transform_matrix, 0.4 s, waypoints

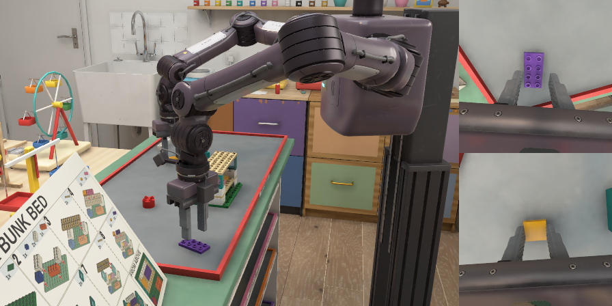R 553 -308 30, 0 0 -100, -92 -38 0, 31. L 481 243 48, 0 -1 -100, -68 -73 1, 39. Base. Camera 469 1173 530, -7 -95 -32, -100 7 0
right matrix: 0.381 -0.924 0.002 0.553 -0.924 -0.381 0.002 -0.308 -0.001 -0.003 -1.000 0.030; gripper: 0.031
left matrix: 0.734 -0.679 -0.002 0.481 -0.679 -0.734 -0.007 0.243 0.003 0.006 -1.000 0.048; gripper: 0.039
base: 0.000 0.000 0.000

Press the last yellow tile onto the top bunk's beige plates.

right matrix: 0.711 -0.703 0.003 0.483 -0.703 -0.711 0.004 -0.201 -0.001 -0.005 -1.000 0.124; gripper: 0.021
left matrix: 0.734 -0.679 -0.002 0.480 -0.679 -0.734 -0.007 0.243 0.003 0.006 -1.000 0.048
